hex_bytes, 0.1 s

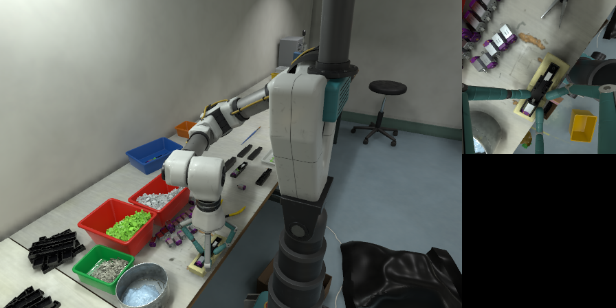R -74 659 552, -5 100 1, 88 5 -48, 30, tips 0 -23 166, 16 11 166, -18 11 166. Base. Camera 657, -1 50 87, 100 2 0

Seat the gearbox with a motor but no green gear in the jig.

8007FF7F2800800800D1C800800800800800800800800800800800800
